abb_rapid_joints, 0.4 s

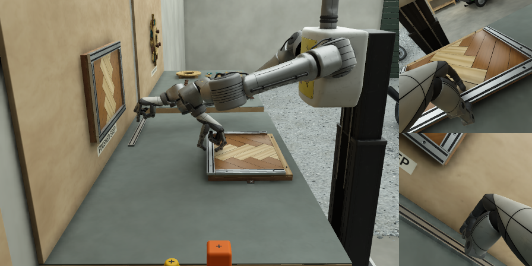R joints 38 35 -41 77 -3 -37 60, 841 -263 55, 50 1 -87, 87 2 50, 0, tips 23 48 87, 19 52 134, 6 47 80, -11 44 71. L joints 72 33 -78 102 103 -99 -94, 506 98 34, 14 23 -96, 99 -3 13, 17, tips 16 -28 123, 17 -74 124, 7 -48 68, -11 -46 61. Torso joints 744. Base. Camera 533 1484 579, 1 -95 -32, -100 0 -2
T_ROB_R: MoveAbsJ [37.9,34.9,-40.5,77.0,-2.7,-37.4,60.2], vmax, fine, tool0;
T_ROB_R: g_MoveTo 0.0;
T_ROB_R: Set_thumb [22.6,48.1,86.7];
T_ROB_R: Set_index [18.5,51.8,134.4];
T_ROB_R: Set_middle [6.4,47.1,79.9];
T_ROB_R: Set_ring [-11.0,43.5,71.3];
T_ROB_L: MoveAbsJ [71.8,33.2,-78.1,101.8,103.5,-99.0,-93.5], vmax, fine, tool0;
T_ROB_L: g_MoveTo 17.3;
T_ROB_L: Set_thumb [15.8,-27.6,122.9];
T_ROB_L: Set_index [17.3,-74.3,123.7];
T_ROB_L: Set_middle [7.1,-48.0,68.4];
T_ROB_L: Set_ring [-10.7,-45.8,60.9];
Set_torso [743.8];
Set_base [0.0,0.0,0.0];

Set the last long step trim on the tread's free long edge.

T_ROB_R: Set_thumb [22.8,47.9,86.7];
T_ROB_R: Set_index [18.3,51.7,134.3];
T_ROB_R: Set_middle [6.4,47.1,79.8];
T_ROB_R: Set_ring [-10.3,42.9,71.1];
T_ROB_L: MoveAbsJ [71.9,33.3,-78.0,101.9,103.7,-99.2,-93.4], vmax, fine, tool0;
T_ROB_L: g_MoveTo 20.1;
T_ROB_L: Set_thumb [15.9,-25.6,121.9];
T_ROB_L: Set_index [16.9,-76.3,123.6];
T_ROB_L: Set_middle [7.1,-47.3,79.6];
T_ROB_L: Set_ring [-10.7,-43.2,69.8];
